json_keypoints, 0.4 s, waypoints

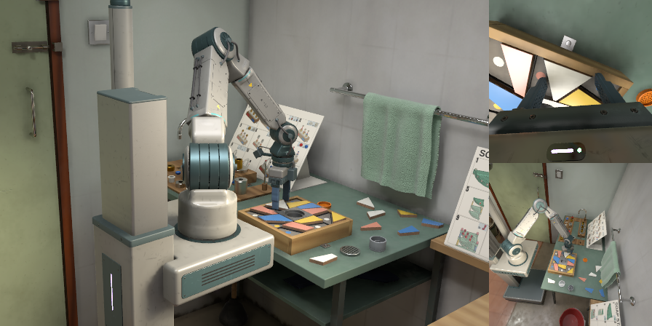R 485 159 63, 1 -1 -100, 92 38 0, 78. Base. Camera -771 -1030 717, 65 70 -29, 74 -67 3
{"arm": {"points": [484.5, 160.4, 183.4, 439.9, 140.5, 63.3, 530.4, 178.1, 63.5]}, "base": [0.0, 0.0, 0.000]}

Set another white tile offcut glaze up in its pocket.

{"arm": {"points": [484.6, 159.7, 188.8, 437.7, 138.7, 68.7, 532.8, 178.2, 68.8]}}
